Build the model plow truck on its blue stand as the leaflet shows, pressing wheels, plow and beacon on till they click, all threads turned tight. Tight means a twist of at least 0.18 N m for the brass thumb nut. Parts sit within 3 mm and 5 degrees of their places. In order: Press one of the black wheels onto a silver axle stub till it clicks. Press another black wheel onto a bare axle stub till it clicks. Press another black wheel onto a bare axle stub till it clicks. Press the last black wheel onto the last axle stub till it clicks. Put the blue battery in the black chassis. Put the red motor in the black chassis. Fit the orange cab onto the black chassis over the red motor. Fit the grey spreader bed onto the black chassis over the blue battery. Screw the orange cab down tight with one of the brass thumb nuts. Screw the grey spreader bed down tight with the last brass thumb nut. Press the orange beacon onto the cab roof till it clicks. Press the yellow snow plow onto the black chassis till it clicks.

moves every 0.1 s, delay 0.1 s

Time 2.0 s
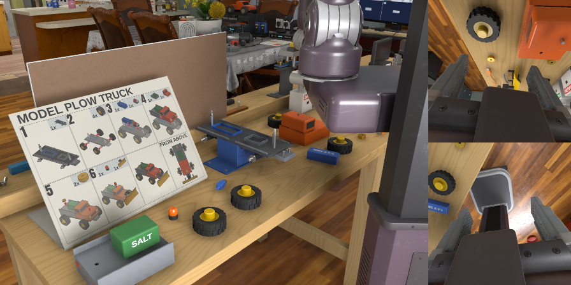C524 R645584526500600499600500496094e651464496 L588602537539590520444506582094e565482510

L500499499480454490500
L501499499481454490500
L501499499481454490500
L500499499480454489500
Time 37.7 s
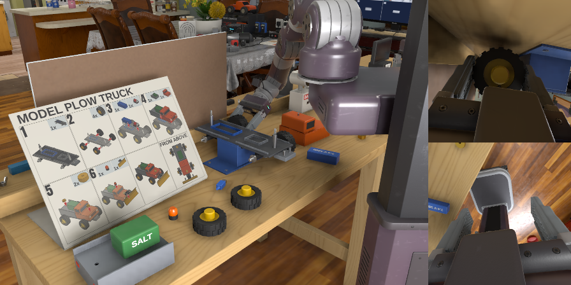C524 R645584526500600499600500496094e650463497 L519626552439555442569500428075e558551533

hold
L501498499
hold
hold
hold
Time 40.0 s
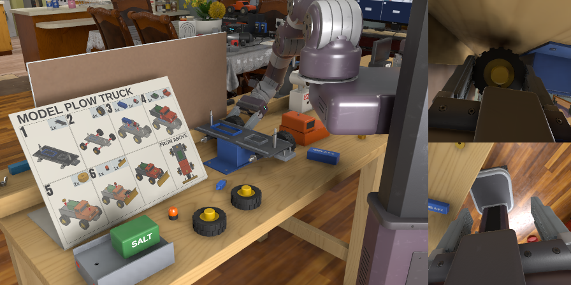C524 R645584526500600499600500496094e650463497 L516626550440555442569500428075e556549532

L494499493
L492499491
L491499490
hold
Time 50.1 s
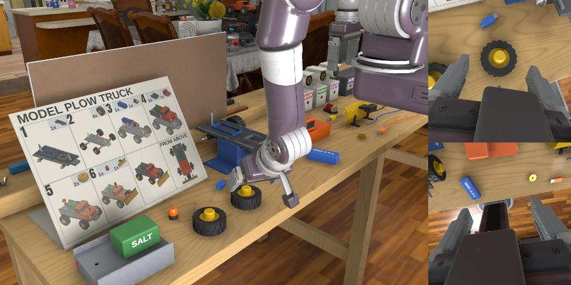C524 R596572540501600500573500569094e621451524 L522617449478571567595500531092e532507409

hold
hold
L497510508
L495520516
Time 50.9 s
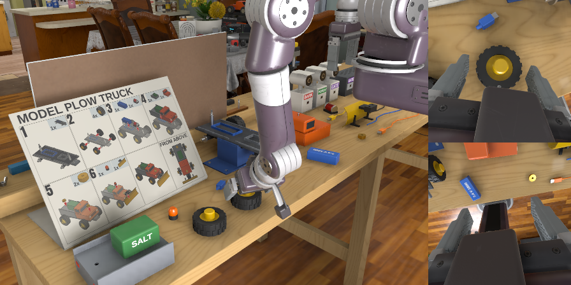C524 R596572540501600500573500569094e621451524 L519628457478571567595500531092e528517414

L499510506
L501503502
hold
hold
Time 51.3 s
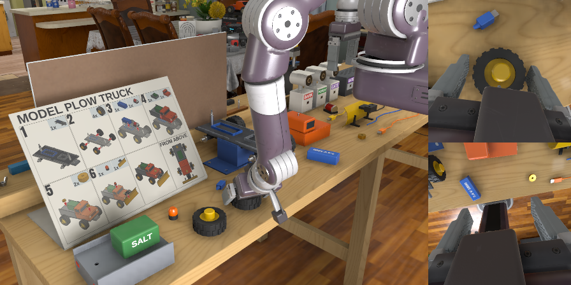C524 R596572540501600500573500569094e621451524 L519632459478571567595500531092e527522418

L501499500500500500460
L501499500500500500460
L501499500500500500460
L501499500500500501490
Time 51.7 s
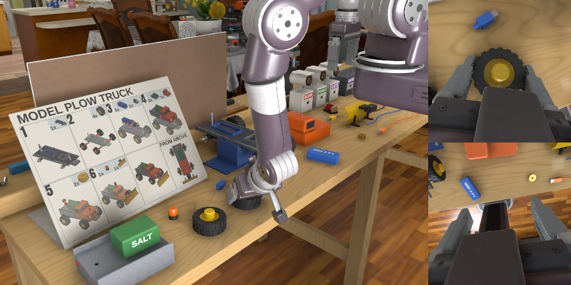C524 R597572540501600500573500569094e621451524 L519632459478571567595500531075e527522418

L501497500500500500490
L501488500500501499490
L501478502499503498500
L502476511499508496500
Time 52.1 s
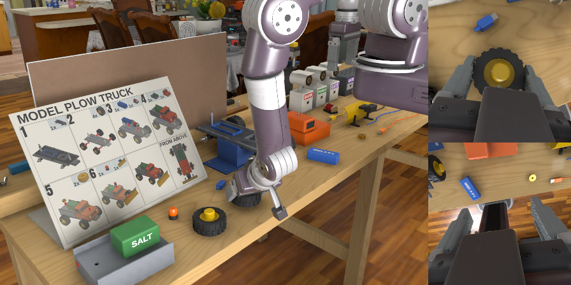C524 R596572540501600500573500569094e621451524 L519629459479571567595499530075e527520418

Re501500500 L501480520499512493500e479478520
Re502500500 L500487521500511493500e470486519
Re502500500 L499492519501509494500e467494516
Re501500500 L499495517501509495500e467498515
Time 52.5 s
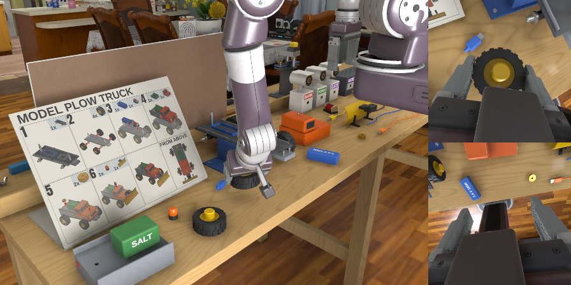C524 R597572540501600500573500569094e621451524 L519622466496573568598491515075e519510425

Re501500500 L501496513501515504500e475499513
L501497506502527521500e490500506
L500498501503535533500e500500501
L500498499503537536500
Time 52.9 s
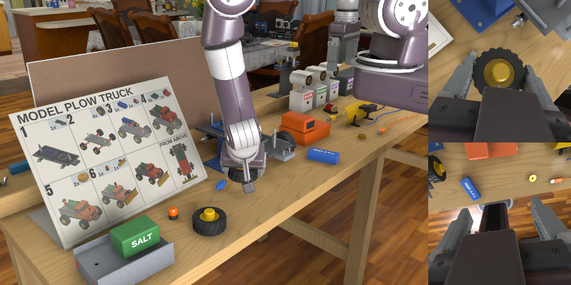C524 R596572540501600500573500569094e622452524 L519621471506573568598508483075e509510430

L500498499503538536500
L500499500503538536500
L500499500502538536500
L501499500502538536500
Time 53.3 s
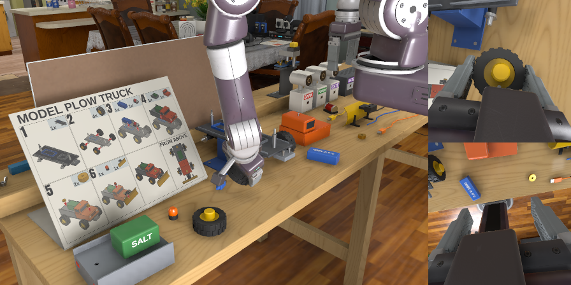C524 R596572540501600500573500569094e622452523 L519621471505573569555555437075e510510430

L502499500503538535500
L501498500503538535500
L501498500503538536500
L501499500503538536500
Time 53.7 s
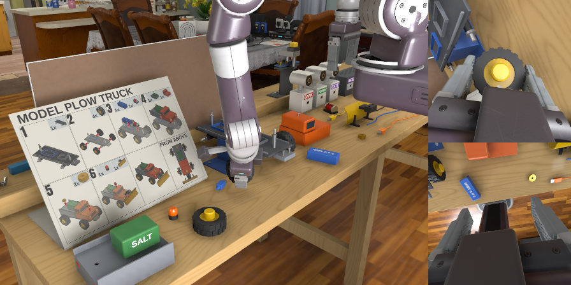C524 R596572540501600500573500569094e622452523 L518621471505573568469566432075e513509431

L501499500503538536500
L502499500503538536500
L502499499502538535500
L501498499502538535500
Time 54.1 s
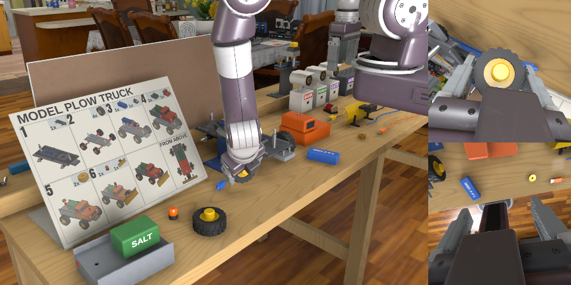C524 R596572540501600500573500569094e622452523 L518621471505573568410533471075e516509431

L501498500503539536500
L501499500503538536500
L501499500503538535500
L501499500503538535500
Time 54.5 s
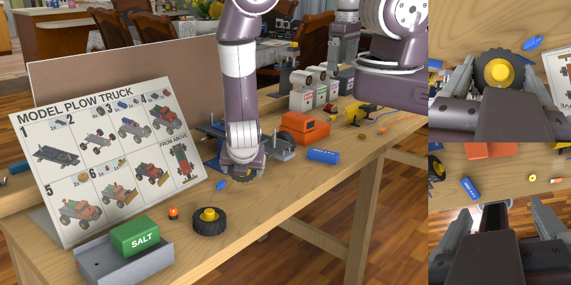C524 R596572540501600500573500569094e622452523 L518621471505573568403486522075e519509431

L502498507503533526500
L501496520503523508500
L499498528503516495500
L498502530503514491500
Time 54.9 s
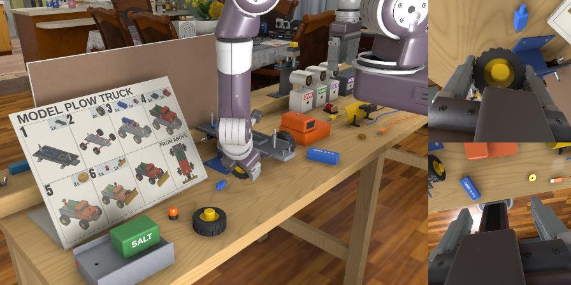C524 R597572540501600500573500569094e622452523 L518620476516571568428461557075e519510435

L499508523503511492500
L501516512503508495500
L503516504502504497500
hold
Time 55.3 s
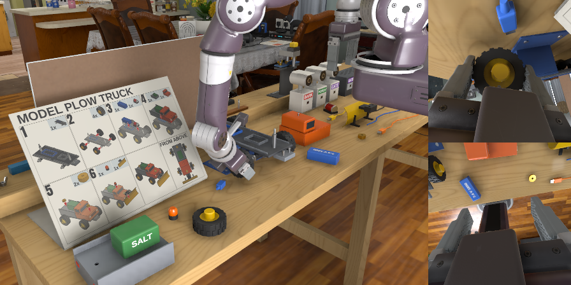C524 R596572540501600500573500569094e622452523 L518625485534566567434465567075e515519444

hold
L501499500
hold
L502498503
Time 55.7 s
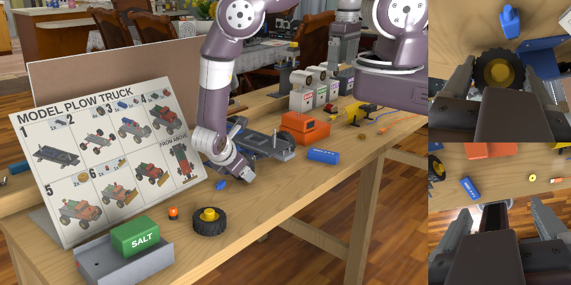C524 R597572540501600500573500569094e622452523 L518627485534566567434466567075e514521444

L506495508500501500500
L509495509
L508497506
L504498503
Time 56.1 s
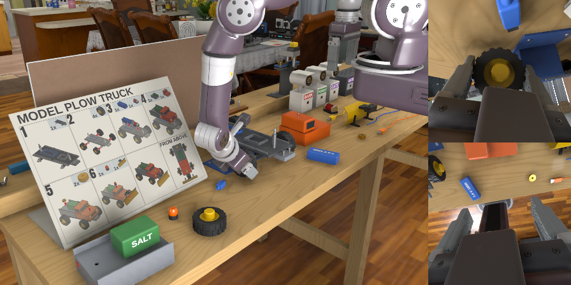C524 R596572540501600500573500569094e622452523 L520626488535566567435466568075e515520446

L503499502
L504499503
L506499504
L506499504
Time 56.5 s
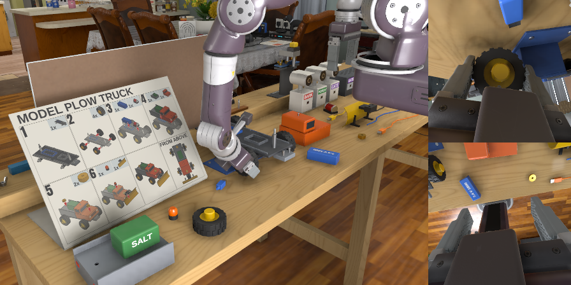C524 R596572540501600500573500569094e622452523 L521625489535566567435466568075e515520447

hold
hold
hold
hold
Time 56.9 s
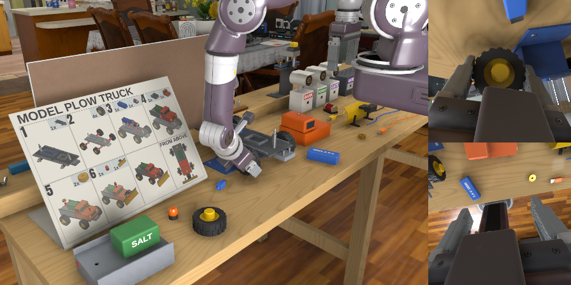C524 R597572540501600500573500569094e622452523 L523625490535566567435466568075e516520448

L502499501
L503499503
L505499505
L506499505
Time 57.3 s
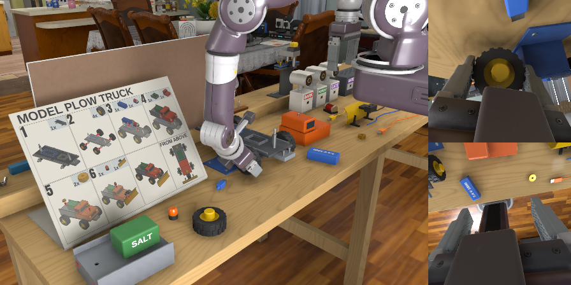C524 R596572540501600500573500569094e622452523 L523625491535566567435466568075e516520449

hold
hold
hold
L506499505
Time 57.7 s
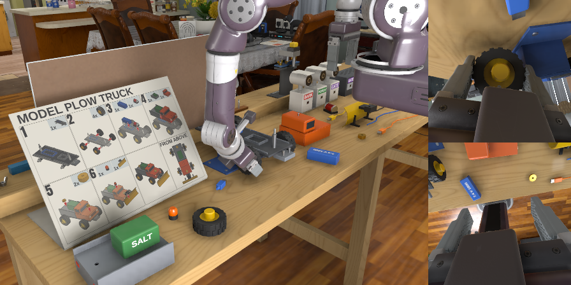C524 R596572540501600500572499569094e622452523 L523625491534566567434466567075e516519450

L508499507
L509499509
L510499510
L510499510
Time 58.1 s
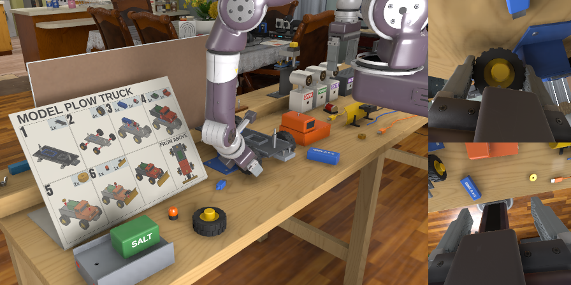C524 R596572539501600500572499569094e622452523 L524625491534567566435466568075e517519450

L509499509
L506499506
L502499503
L499499500
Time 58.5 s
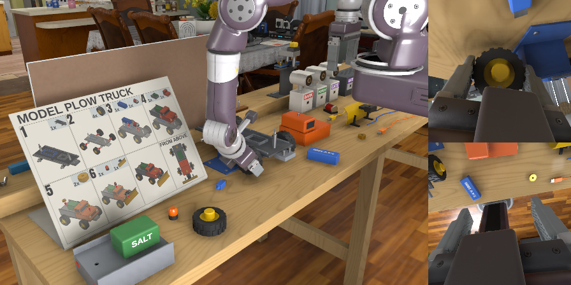C524 R596572540501600500573500569094e622452523 L524625491534566567434466567075e517519450

L497499498
L497499497
L497499498
hold
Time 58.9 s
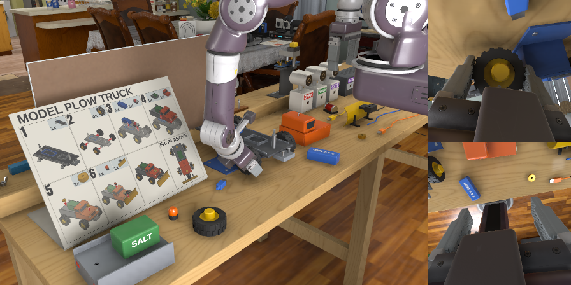C524 R597572540501600500573500569094e622452523 L523625490535566566435466568075e516520449

hold
hold
L499499499500499500517
hold
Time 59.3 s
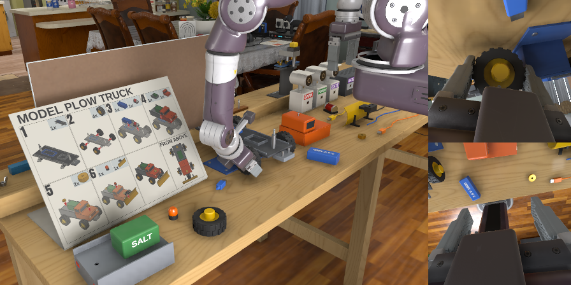C524 R597572540501600500573500569094e622452523 L523625490536566566435466568077e516520449

hold
hold
L501498498
L497491492
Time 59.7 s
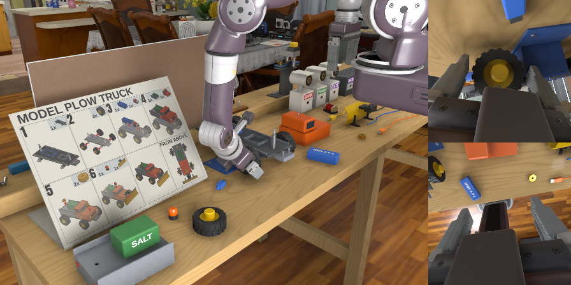C524 R596572540501600500573500569094e622452523 L522625490535566567435466568092e516520449

L493484485
L491480481
L491479481
L496478488
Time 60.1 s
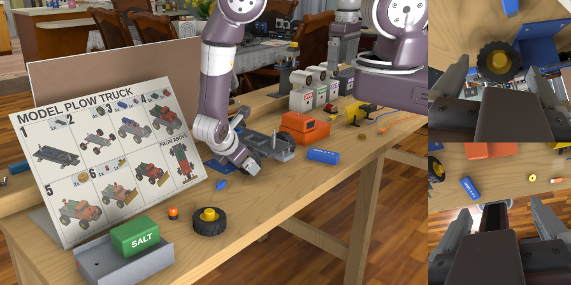C524 R596572540501600500573500569094e622452523 L519619483535566567435466567092e515514444

L500479497
L501487501
L501495501500500500500
hold
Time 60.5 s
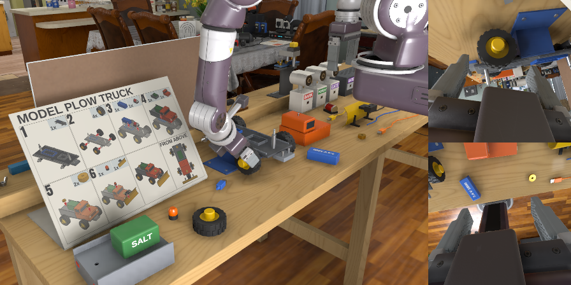C524 R597572540501600500573500569094e622452523 L518612481535566567435466568092e516507441

hold
B500501500
B501509500
B502524500
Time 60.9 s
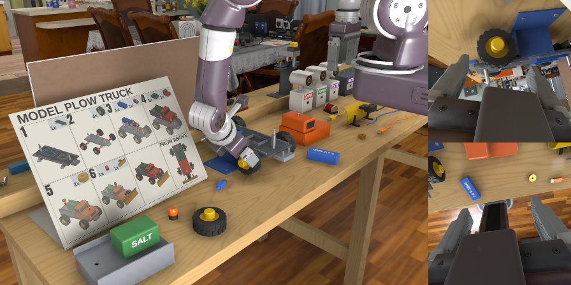C524 R596572540501600500573500569094e622452523 L518612481535566567435466568092e516507441

L499500498 B502538501
B503545501
B503544501
B502536500
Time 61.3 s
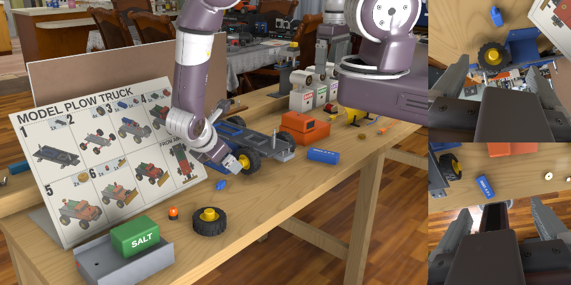C524 R583572529501600500572499569094e611452514 L504612470535566567434466567092e505507431

B501521500
hold
hold
hold
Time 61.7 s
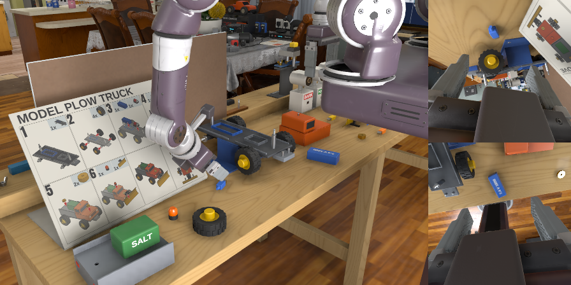C524 R577572524501600500572500569094e603452507 L499612465535566567434466567092e497507425

hold
hold
hold
hold
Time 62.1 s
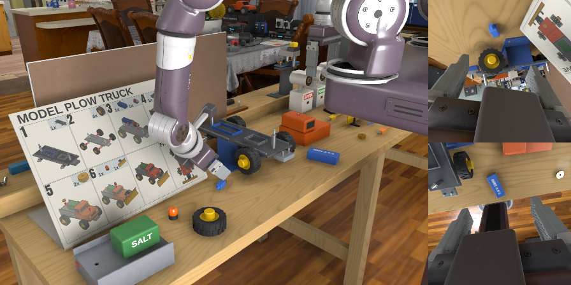C524 R577572524501600500572499569094e603452507 L499612465535566567434466567092e497507425

hold
hold
hold
L501487499
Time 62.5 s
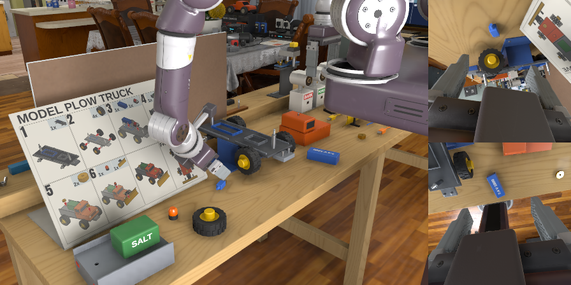C524 R578572524501600500572500569094e603452507 L499612465535566567434466567092e497507425

L501474499
L501470500
L502473501
L502484501
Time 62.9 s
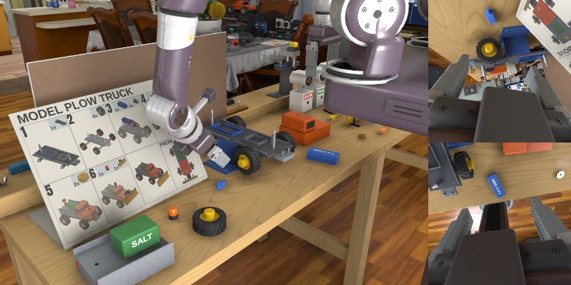C524 R577572524501600500572500569094e603452507 L499602465534566567434466567092e499499425

L501495500
hold
hold
hold
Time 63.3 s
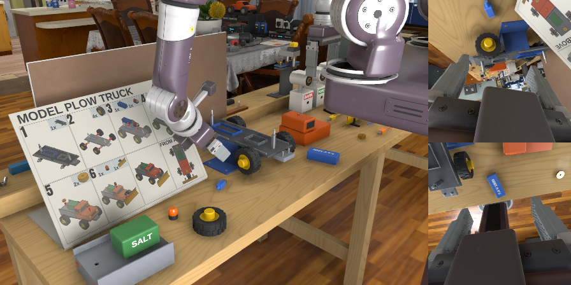C524 R577572524501600500572500569094e603452507 L499600465535566567434466567092e500496425

L504501496499501501500
L508506487496504502500
L513513473492508504500
L518520460488512506500
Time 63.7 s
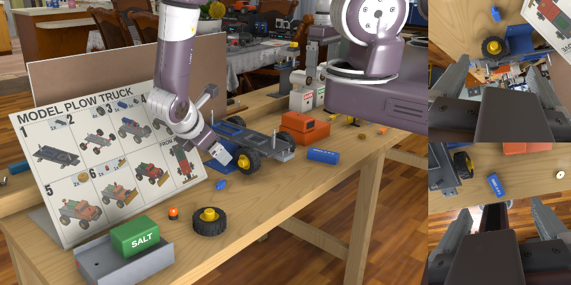C524 R577572524501600500572500569094e603452507 L501602461536569563438468572092e500495424

L521524447484516508500
L522525437483521511500
L519524431483526513500
L514522429483529516500
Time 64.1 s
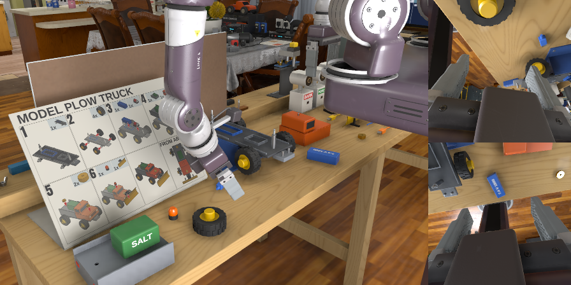C524 R577572524501600500572500569094e603452507 L510612436538585536464478591092e501495418

L507518434486532519500e510497483
L501514444490534521500e512498482
L495510459494534522500e511498482
L491505477499534523500e510498484
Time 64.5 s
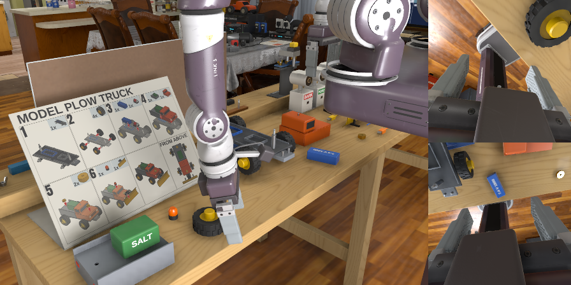C524 R577572524501600500572500569094e604452507 L512620410520598506515491598092e505495409

L489501495504532523500e512498485
L487495510508529522500e519498489
L492491519510526521500e515498488
L497488525511522519500e512499489
